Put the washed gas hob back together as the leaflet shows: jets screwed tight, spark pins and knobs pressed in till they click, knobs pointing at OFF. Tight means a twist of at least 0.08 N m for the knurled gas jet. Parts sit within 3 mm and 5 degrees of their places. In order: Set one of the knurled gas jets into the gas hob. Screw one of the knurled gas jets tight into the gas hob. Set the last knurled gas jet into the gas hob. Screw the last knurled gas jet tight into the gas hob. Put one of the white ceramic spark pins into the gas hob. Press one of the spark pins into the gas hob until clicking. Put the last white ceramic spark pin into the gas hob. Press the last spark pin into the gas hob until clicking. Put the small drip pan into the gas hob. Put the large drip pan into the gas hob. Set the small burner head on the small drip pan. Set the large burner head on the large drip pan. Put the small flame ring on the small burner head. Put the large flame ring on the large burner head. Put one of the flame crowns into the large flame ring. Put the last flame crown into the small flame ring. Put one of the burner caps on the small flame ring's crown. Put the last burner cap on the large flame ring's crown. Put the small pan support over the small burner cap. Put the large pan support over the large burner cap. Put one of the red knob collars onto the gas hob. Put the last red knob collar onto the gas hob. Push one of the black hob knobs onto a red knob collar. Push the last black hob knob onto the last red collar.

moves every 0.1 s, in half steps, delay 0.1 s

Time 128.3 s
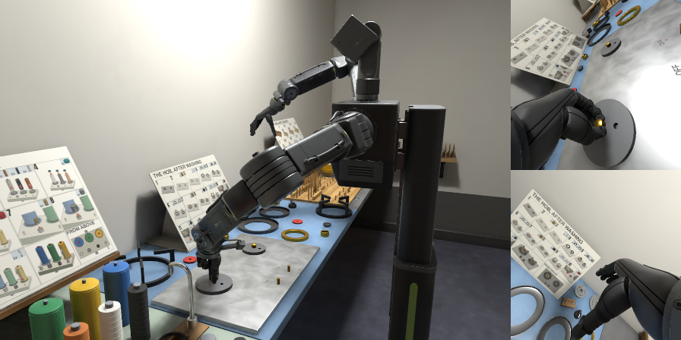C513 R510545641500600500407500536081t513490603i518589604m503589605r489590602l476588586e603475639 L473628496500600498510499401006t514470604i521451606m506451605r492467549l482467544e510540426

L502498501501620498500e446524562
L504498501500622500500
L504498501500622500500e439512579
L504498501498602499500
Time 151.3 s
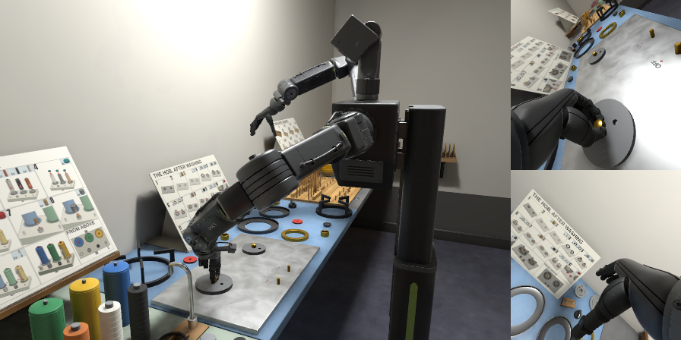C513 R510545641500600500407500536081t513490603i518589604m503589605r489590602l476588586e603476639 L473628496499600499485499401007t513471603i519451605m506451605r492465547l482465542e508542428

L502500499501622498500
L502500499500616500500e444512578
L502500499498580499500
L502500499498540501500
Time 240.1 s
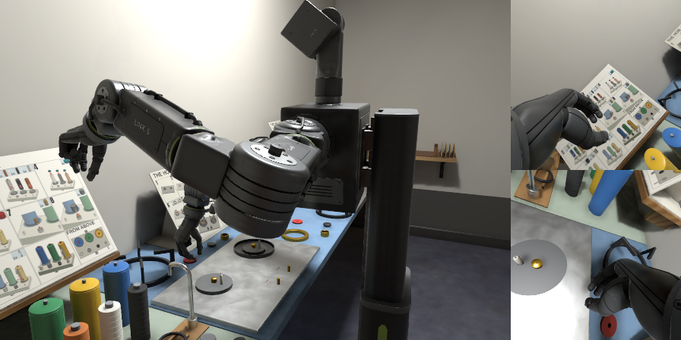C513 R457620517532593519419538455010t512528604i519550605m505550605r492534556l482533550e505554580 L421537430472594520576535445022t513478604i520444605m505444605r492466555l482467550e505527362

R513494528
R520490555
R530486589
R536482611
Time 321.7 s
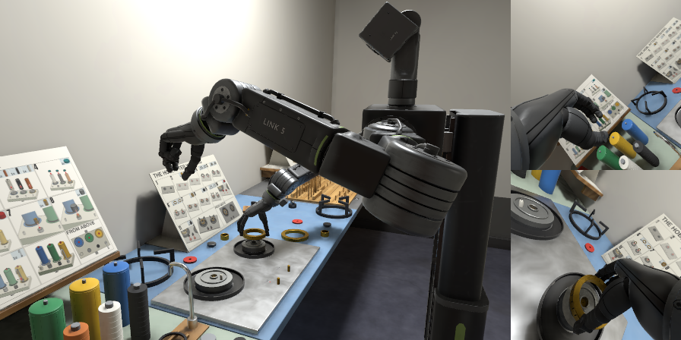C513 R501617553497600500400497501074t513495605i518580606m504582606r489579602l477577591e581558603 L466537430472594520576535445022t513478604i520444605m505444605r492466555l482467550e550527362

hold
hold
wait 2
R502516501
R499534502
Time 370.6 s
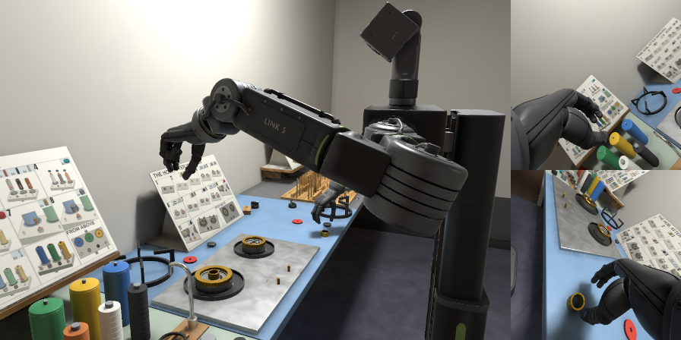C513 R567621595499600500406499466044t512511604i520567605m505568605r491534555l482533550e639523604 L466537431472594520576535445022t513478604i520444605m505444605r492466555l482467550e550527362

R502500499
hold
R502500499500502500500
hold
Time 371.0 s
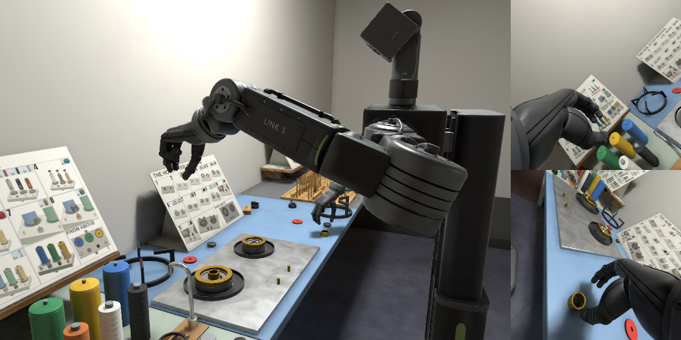C513 R568621595499600500406499466044t512511604i520567605m505568605r491534555l482533550e639524604 L466537430472594520576535445022t513478604i520444605m505444605r492466555l482467550e550527362

hold
hold
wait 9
R501520496
R502538494
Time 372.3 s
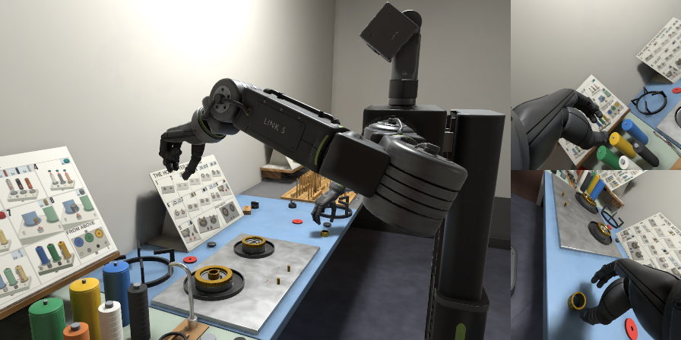C513 R568622595499600500406499467044t512511604i520567605m505568605r491534555l482533550e639523604 L466537430472594520576535445022t513478604i520444605m505444605r492466555l482467550e550527362

R501550496501500498500
R501546498
R502536501
R502524501
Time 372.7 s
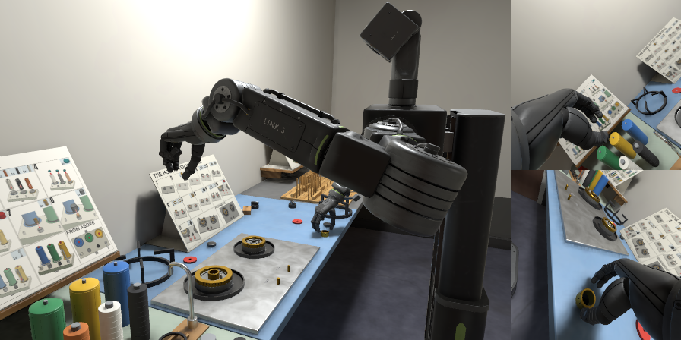C513 R567631594500600500406500467044t512511604i520567605m505568605r491534555l482533550e634529607 L466537431472594520576535445022t513478604i520444605m505444605r492466555l482467550e550527362

R504512501
hold
hold
hold
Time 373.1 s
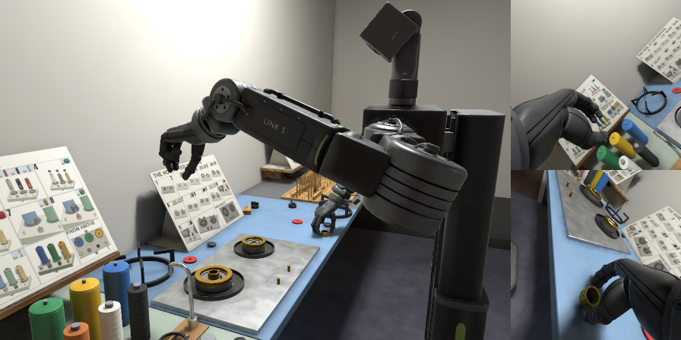C513 R568632594500600500406500467043t512512604i520567605m505567605r491534555l482533550e634530607 L466537430472594520576535445022t513478604i520444605m505444605r492466555l482467550e550527362

Rt500503500i500497500m500498500
Rt500505500i500495500m500495500
R501500498i500495500
Rt500505500i500495500m500495500
Rt500504500i500495500m500495500
Rt500504500i500494500
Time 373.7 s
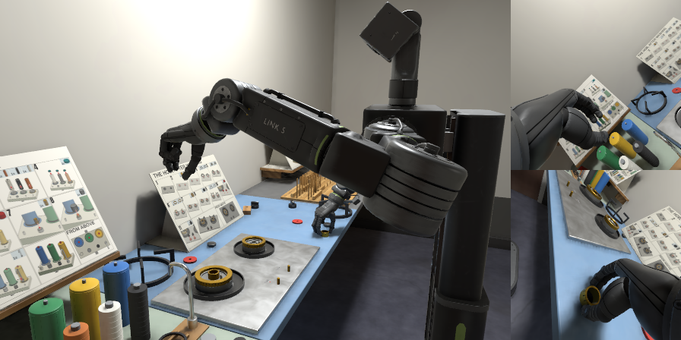C513 R568632594500600500406500467032t512517604i520561605m505562605r491534555l482533550e634530607 L466537430472594520576535445022t513478604i520444605m505444605r492466555l482467550e550527362

Rt500504500i500494500m500496500
Rt500501500i500496500m500496500
Rt500499500i500500499m500495500
Rt500503499i499497499m500499500
R502498501t501509498i499495499m500499499r500500499l501500499
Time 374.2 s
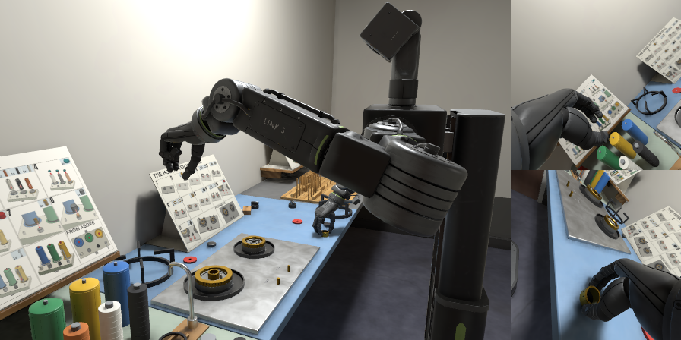C513 R568632594500600500406500467027t512517605i520557606m505557605r491534555l482533550e634530607 L466537430472594520576535445022t513478604i520444605m505444605r492466555l482467550e550527362

R502490501t501511498r500500497l501500498
R502478501t501509499m500498499
R502464499l501500498
R502456499i499494499m500497499r500500498l500500498
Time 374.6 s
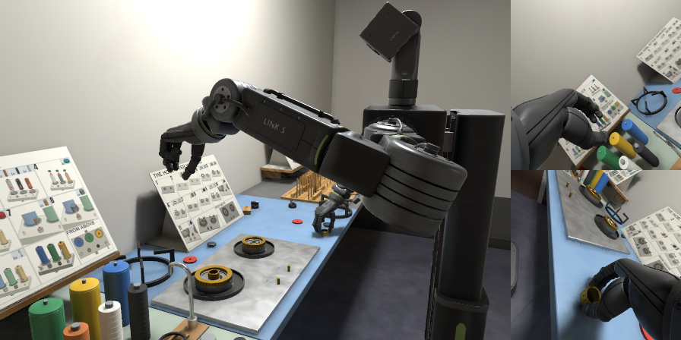C513 R568631594500600500406500467026t512519604i520557606m505558605r491534553l482533548e634529607 L466537431472594520576535445022t513478604i520444605m505444605r492466555l482467550e550527362

R501464498r500500498
Rr500500498l500500498
Rt501509498i499494498r500500498
Rr500500498l501501498
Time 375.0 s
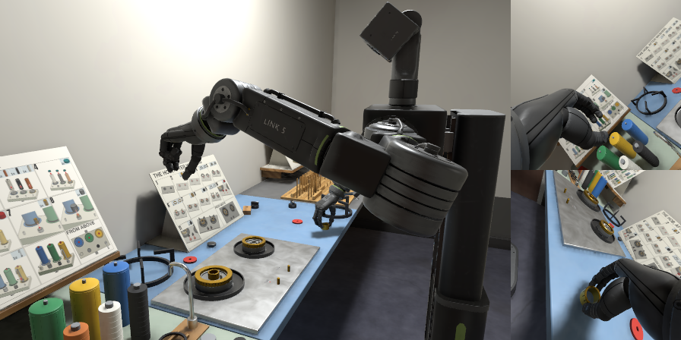C513 R568625594500600500406500467026t512519605i520557606m505558605r492534551l482533546e637525606 L466537430472594520576535445022t513478604i520444605m505444605r492466555l482467550e550527362

Rm500497499r500501498
R502496499l500501499
R501472498r500501498l500501499
R495446495500498500500t501510498
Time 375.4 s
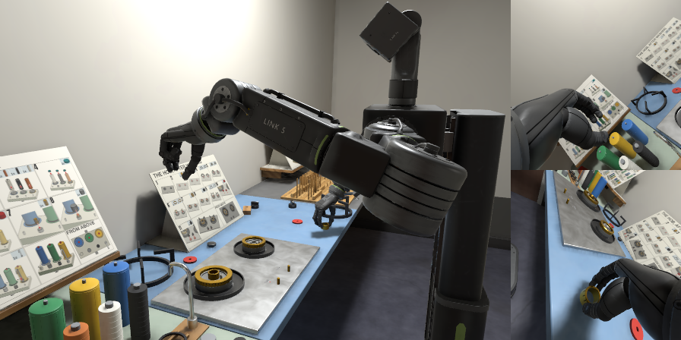C513 R568625594500600500406500467025t512519605i520557605m505558605r492535549l482534544e637525605 L466537431472594520576535445022t513478604i520444605m505444605r492466555l482467550e550527362

R472426482500494500500i499493499m500496499r500501499l500501499
R447424467500488500500
R420440451500482500500t501511498i499493498r500501499
R404458443499478502500
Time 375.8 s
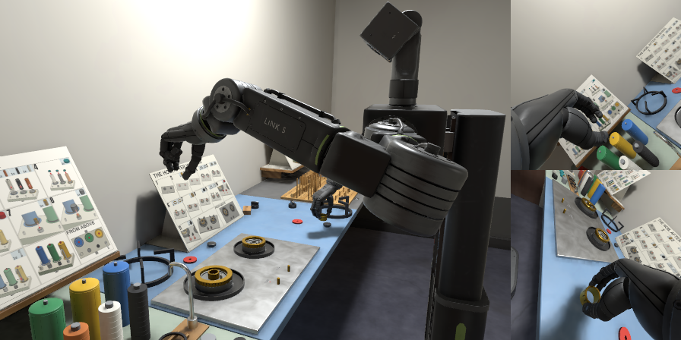C513 R562612590500600500407501462025t512519605i520556606m505557605r492536547l482535543e638521605 L466537430471594520576535445022t513478604i520444605m505444605r492466555l482467550e550527362

R395474436499476502500
R393482436499476502500
R393488436499476502500
R393492436499476502500
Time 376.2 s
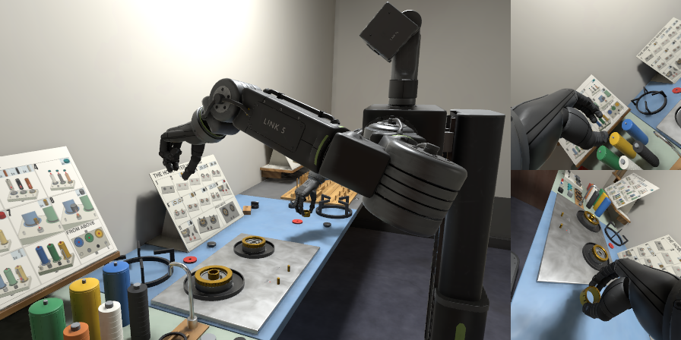C513 R543608579500600500414500449025t512519605i520556605m505557605r492536547l482535543e624533610 L466537431472594520576535445022t513478604i520444605m505444605r492466555l482467550e550527362

R394498434499476502500e388572509
R394502434500476500500e380564501
R394508434500476500500e376558491
R396512434499476502500
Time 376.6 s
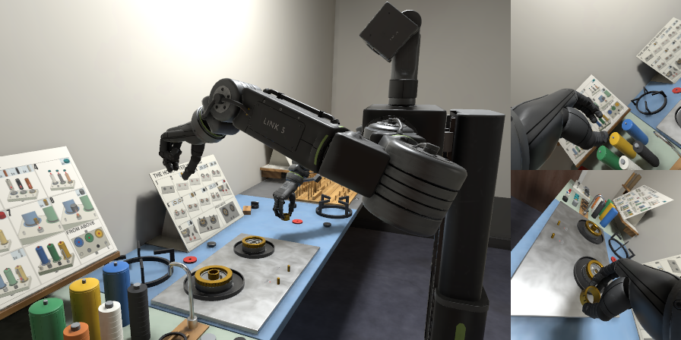C513 R523608568501600500423500437025t512519605i520556605m505557605r492536547l482535543e603546611 L466537430472594520576535445022t513478604i520444605m505444605r492466555l482467550e550527362

R397516435501474502500
R404520441501474502500
R427532455501482502500
R456542471
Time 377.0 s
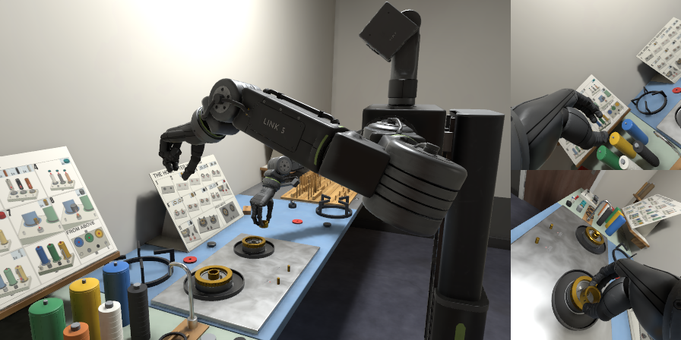C513 R505611557501600500434501425025t512519605i520556605m505557605r492536547l482535543e583554605 L466537430472594520576535445022t513478604i520444605m505444605r492466555l482467550e550527362

R481534487499498502500
hold
hold
hold
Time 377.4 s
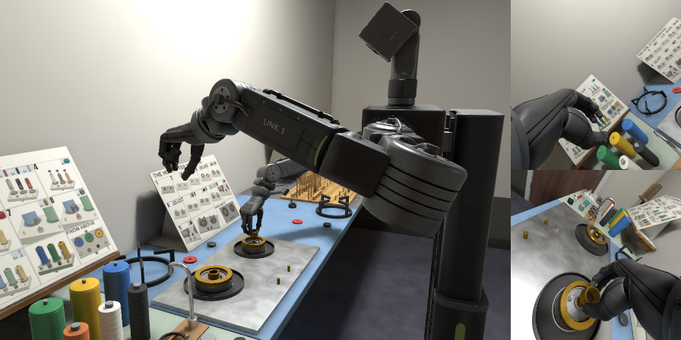C513 R500616554500600500435500424025t512519605i520556605m505557605r492536547l482535543e580557603 L466537430472594520576535445022t513478604i520444605m505444605r492466555l482467550e550527362

hold
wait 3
R503498503
hold
hold
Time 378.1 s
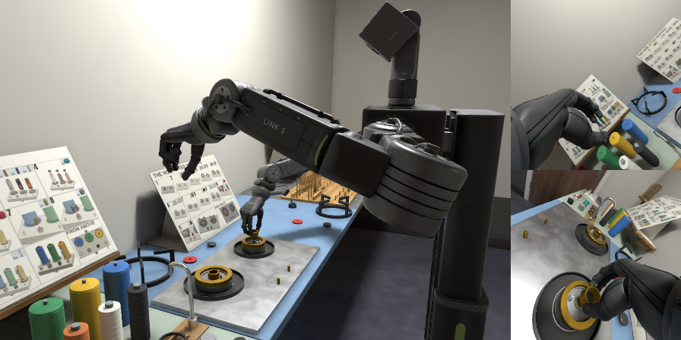C513 R501616554500600500435500424025t512519605i520556605m505557605r492536547l482535543e580557603 L466537430472594520576535445022t513478604i520444605m505444605r492466555l482467550e550527362

hold
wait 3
R502518501
R502534501
R502532501
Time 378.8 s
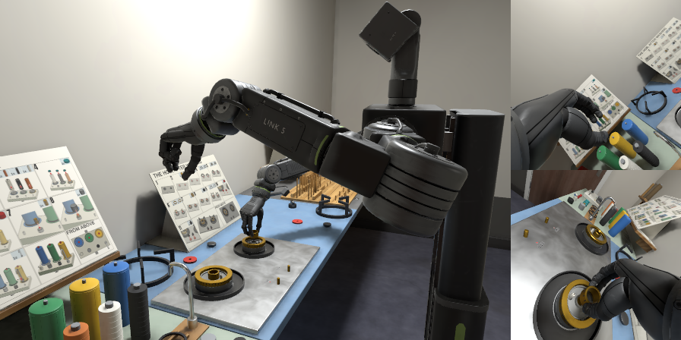C513 R501619555500600500435500424025t512519605i520556605m505557605r492536547l482535543e580558603 L466537430472594520576535445022t513478604i520444605m505444605r492466555l482467550e550527362

hold
hold
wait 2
R504502501
R504506501
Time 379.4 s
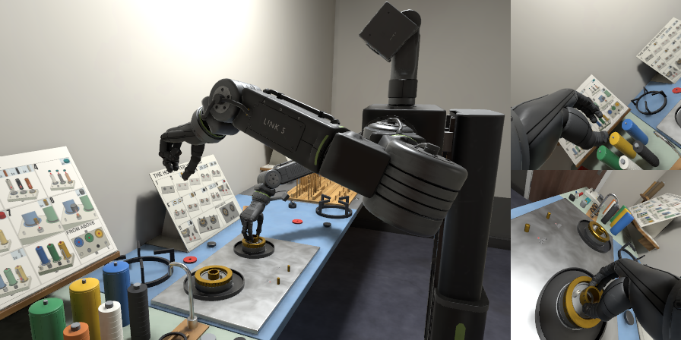C513 R501621555500600500435500424025t512519605i520556605m505557605r492536547l482535543e580559602 L466537430472594520576535445022t513478604i520444605m505444605r492466555l482467550e550527362

R504508501500502500500
R502508501
R502510501
R502510501
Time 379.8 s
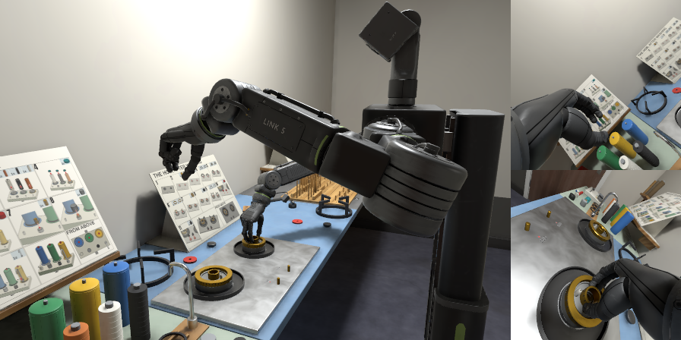C513 R501623555500600500435500424025t512519605i520556605m505557605r492536547l482535543e580559602 L466537430472594520576535445022t513478604i520444605m505444605r492466555l482467550e550527362

hold
hold
R502498501
hold
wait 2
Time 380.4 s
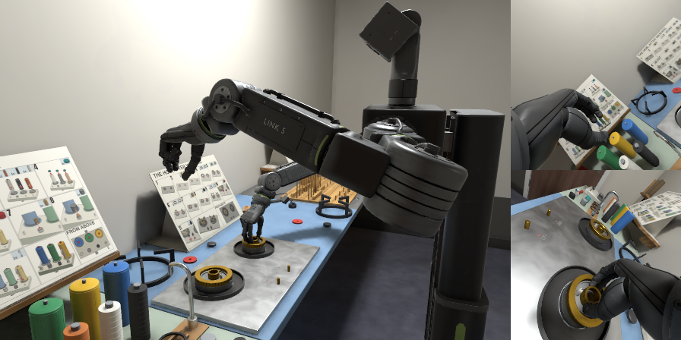C513 R501623555500600500434500424025t512519605i520556605m505557605r492536547l482535543e580560602 L466537430472594520576535445022t513478604i520444605m505444605r492466555l482467550e550527362

hold
hold
R502500501
R502502499
R502504499502498501500
hold
R502498501500500500500
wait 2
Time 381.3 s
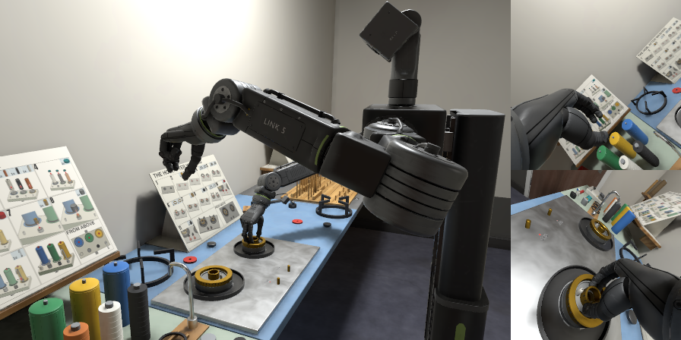C513 R501623555500600501435500424025t512519605i520556605m505557605r492536547l482535543e580560602 L466537430472594520576535445022t513478604i520444605m505444605r492466555l482467550e550527362

R502500501
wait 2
Rt502510498
Rt501505499i500497499m500499499
Rt500499500i500501500m500501500
hold
Rt500498500i500502500m500502500
Rt500498500i500502500m500503500
Rt500497500i500503500m500504500
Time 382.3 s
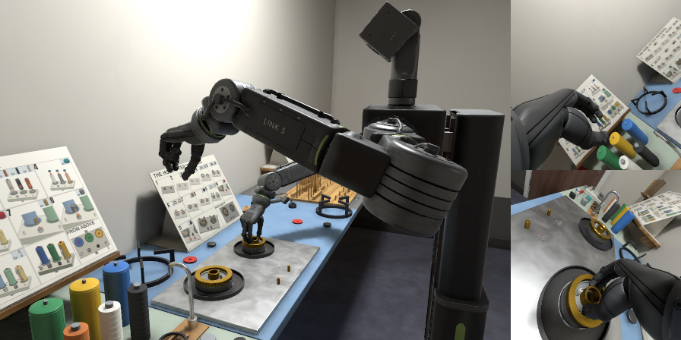C513 R501623555500600500435500424030t512516605i520559605m505559605r492536547l482535543e580560602 L466537430472594520576535445022t513478604i520444605m505444605r492466555l482467550e550527362

Ri500503500m500504500
Rm500504501
Rm500505501
R502496501t500497500
R502474501m500505501
R498450501t500494500i500503500m500507501r500500501l500500501
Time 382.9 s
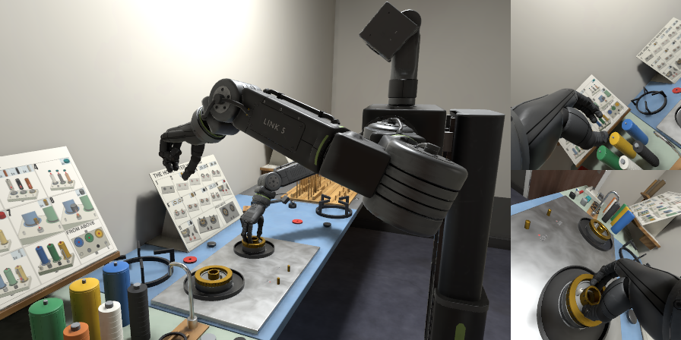C513 R501623555500600500435500424033t512516604i520561605m505562605r492536547l482535543e580559602 L466537430472594520576535445022t513478604i520444605m505444605r492466555l482467550e550527362

R474436512500508500500t501493500i500507500m500508500r500499503l500499503
R446438523500516500500t501496500m500504500l500499502
R416456533500524500500m500501500r500498505l501498504
R396472540500528500500r500500503l500499502
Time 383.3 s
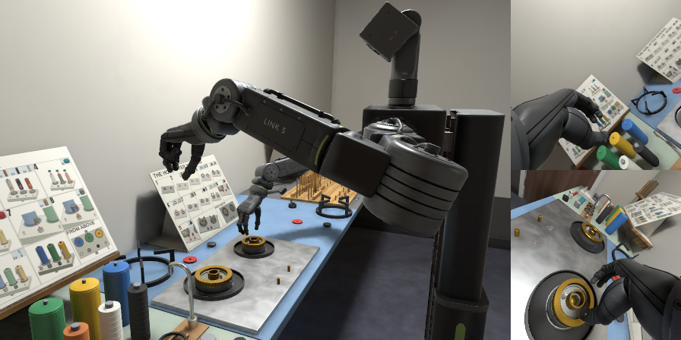C513 R495613557500600500430500428046t513510605i521567605m505570605r492535550l482534545e576556602 L466537430471594520576535445022t513478604i520444605m505444605r492466555l482467550e550527362

R387490544500530500500r500500503
R387502544499530502500r500500503l500500501
R393522542501530502500r500500502e422504444
R405540536501528502500l500500501
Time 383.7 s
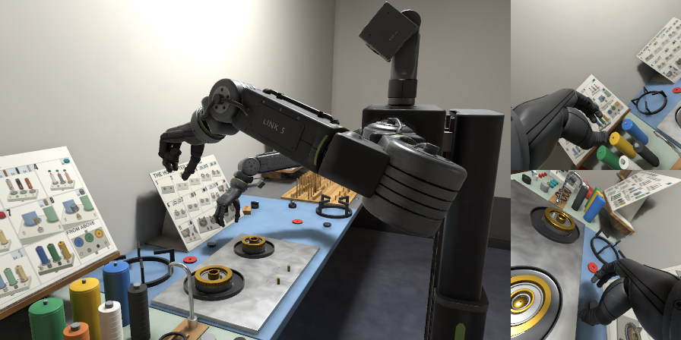C513 R475611565501600499419500442046t513510604i520568605m505569605r492534554l482533547e562557593 L466537430472594520576535445022t513478604i520444605m505444605r492466555l482467550e550527362

R435554526r500500501l500500501
R467558514501510502500l500500501
R492542506r500499501l501499502
R501522504
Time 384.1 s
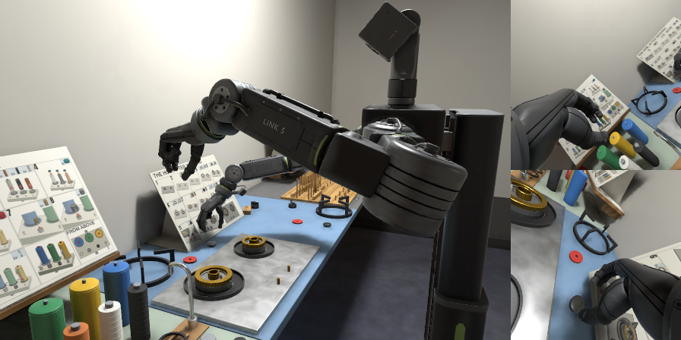C513 R463621569501600499413500451046t513510604i520568605m505569605r492534555l482533549e555560585 L466537430472594520576535445022t513478604i520444605m505444605r492466555l482467550e550527362

hold
hold
hold
hold
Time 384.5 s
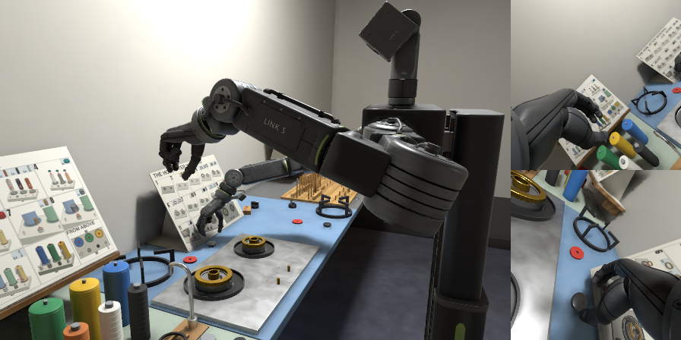C513 R463622569500600500413500451046t513510604i520568605m505569605r492534556l482532550e555561585 L466537430472594520576535445022t513478604i520444605m505444605r492466555l482467550e550527362

R502498501
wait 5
R504520501
R504540501
R504552501
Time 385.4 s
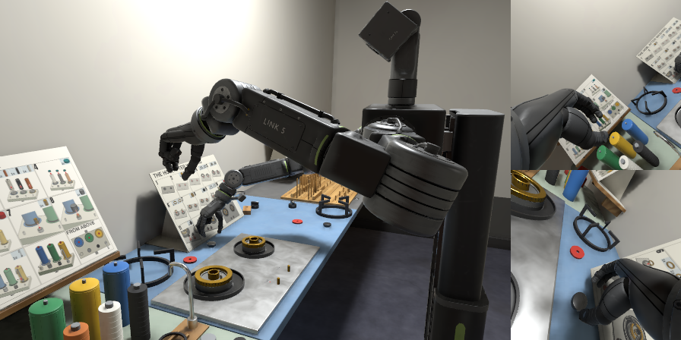C513 R463624569500600500413500451046t513510604i520568605m505569605r492534556l482532550e554561584 L466537430472594520576535445022t513478604i520444605m505444605r492466555l482467550e550527362

R502546501
R502536501
R502524499502500501500
R504514501
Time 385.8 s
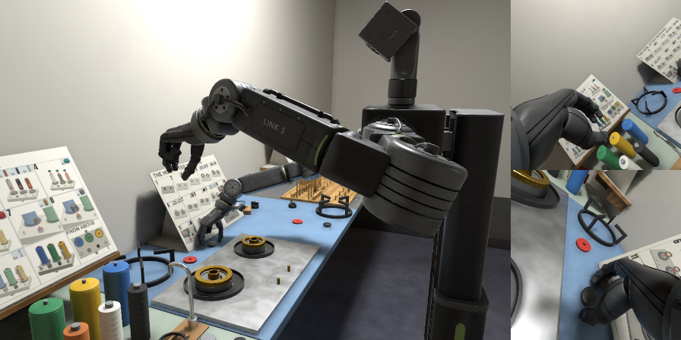C513 R463632569500600499413500451046t513510604i520568605m505569605r492534556l482532550e553565580 L466537430472594520576535445022t513478604i520444605m505444605r492466555l482467550e550527362

hold
hold
hold
Rt500505500i499495500m500495500
hold
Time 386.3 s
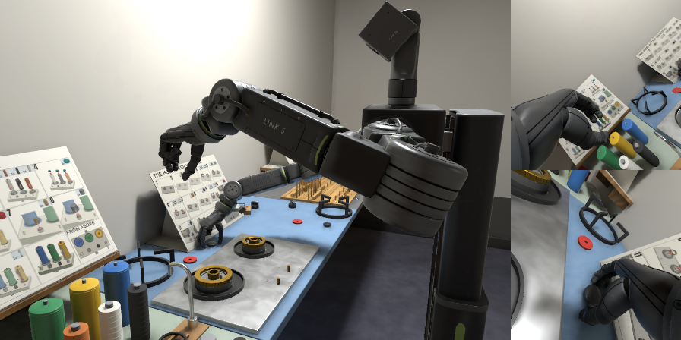C513 R463634569500600500413500451046t513510604i520568605m505568605r492534556l482532550e552565579 L466537430472594520576535445022t513478604i520444605m505444605r492466555l482467550e550527362

Rt500505500i500495500m500495500
Rt500504500i500495500m500495500
Rt500504500i500495500m500495500
Rt500504500i500495500m500495500
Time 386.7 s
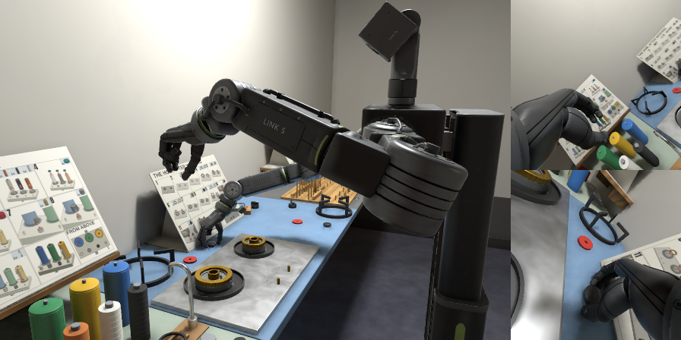C513 R463634569500600500413500451032t513516605i520560605m505561605r492534556l482532550e553565579 L466537430472594520576535445022t513478604i520444605m505444605r492466555l482467550e550527362

Rt500504500i500495500m500495500
Rt499500500i500495500m500495500
Rt500504499i500499499m500499499
Rt501509498i499498499m500498498r500500498l500501499
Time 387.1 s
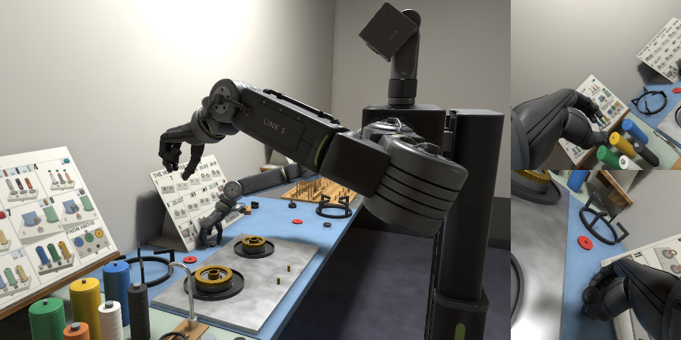C513 R463633569500600500413500451029t513516605i520557606m505557606r492534556l482532550e553565579 L466537430472594520576535445022t513478604i520444605m505444605r492466555l482467550e550527362

R502492501t501515497i499497499m500496498l500500498
R502482501t501513497i499495499r500500497
R502468501i499494499m500494499l501500498
R504456499t501511498i499493499m500493498r500500498l501500498
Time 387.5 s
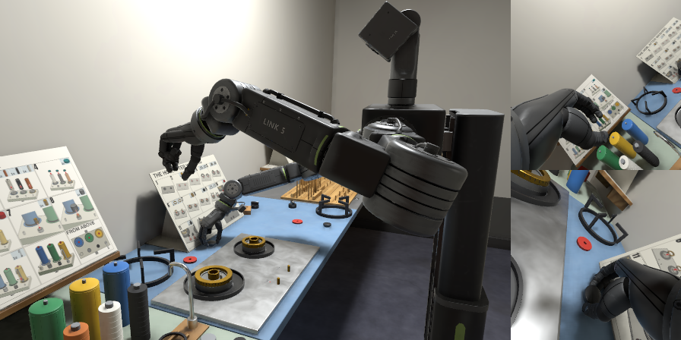C513 R463632569500600500413500451027t513519604i520558605m505559605r492534553l482532548e553565579 L466537430472594520576535445022t513478604i520444605m505444605r492466555l482467550e550527362

R504458501r500500498
Rr500500498l500500498
hold
R502496501r500500498l500500498
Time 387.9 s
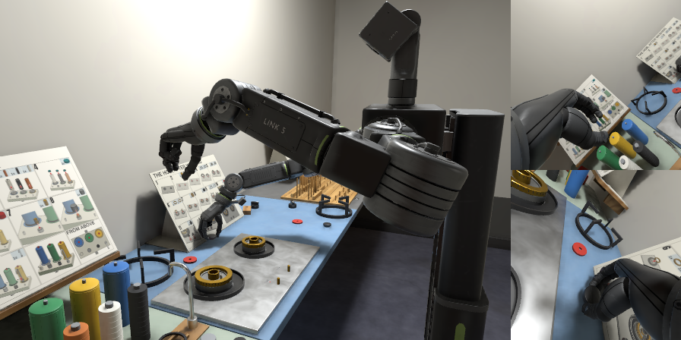C513 R463626569500600501413500451027t513518604i519558606m505558605r492533551l483533546e554563583 L466537430472594520576535445022t513478604i520444605m505444605r492466555l482467550e550527362

hold
hold
Ri500494498m500495498r499501498l500501499
R504494499
R504474499e501484513
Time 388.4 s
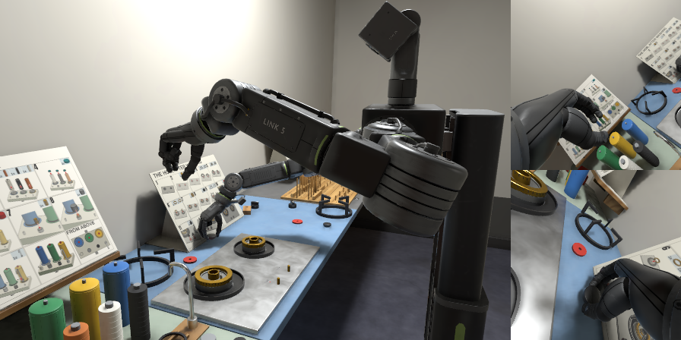C513 R463626569500600500413500451027t513518604i520557605m506558605r492534548l482533544e554562583 L466537430472594520576535445022t513478604i520444605m505444605r492466555l482467550e550527362

R509450498
R525428492500498500500
R548422484498494499500
R575436475498490499500
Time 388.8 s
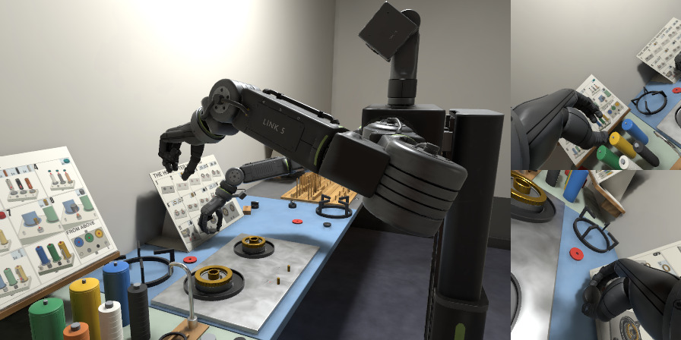C513 R465617568500600501413500450027t513518604i520557605m506558605r491534548l482534544e558557590 L466537430472594520576535445022t513478604i520444605m505444605r492466555l482467550e550527362

R596458466498486499500
R608480461498486499500e573488553
R611494458499484498500
R610504459499484498500
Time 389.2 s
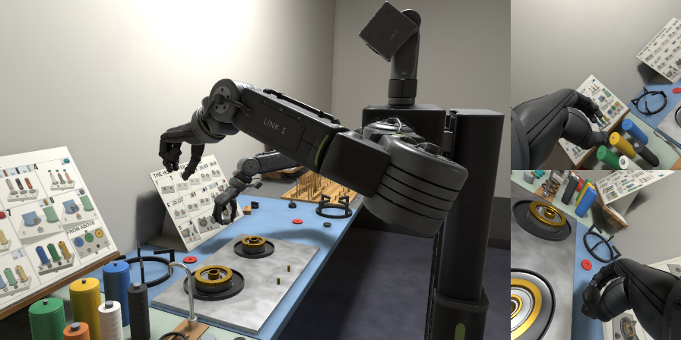C513 R482610562499600501417500444027t513518604i520557605m506558605r491534548l482534544e572555600 L466537430472594520576535445022t513478604i520444605m505444605r492466555l482467550e550527362

R606512460499486498500
R585522469499488498500
R560530477
R532524488
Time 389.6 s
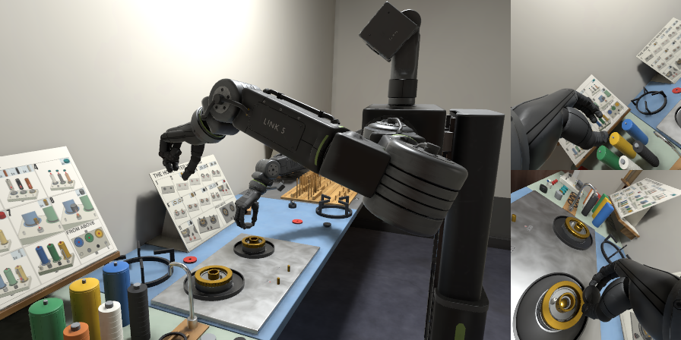C513 R498612556500600501422500438027t513518604i520557605m506558605r491534548l482534544e581555604 L466537430472594520576535445022t513478604i520444605m505444605r492466555l482467550e550527362

R514514495498498499500
R504502499
hold
hold
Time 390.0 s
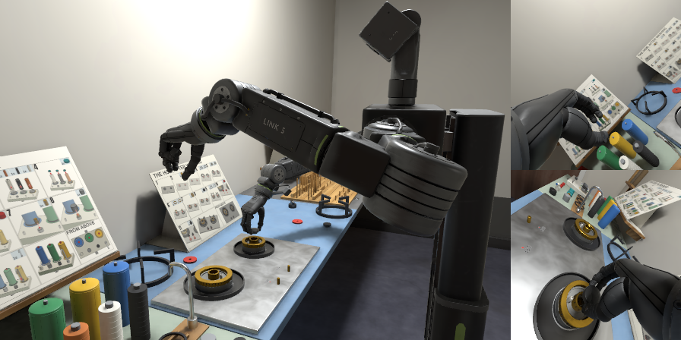C513 R501615555500600500423500437027t513518604i520557605m506558605r491534548l482534544e582556604 L466537430472594520576535445022t513478604i520444605m505444605r492466555l482467550e550527362

hold
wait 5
R502502501
R502506501
R502510501
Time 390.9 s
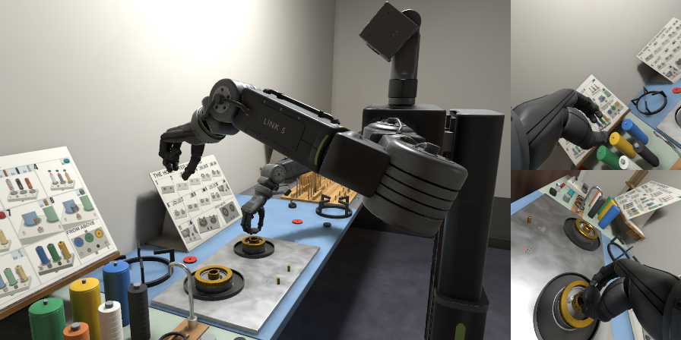C513 R501615555500600500423500437027t513518604i520557605m506558605r491534548l482534544e582556604 L466537430472594520576535445022t513478604i520444605m505444605r492466555l482467550e550527362

R502510501
R501512502
R501512502
R501512502
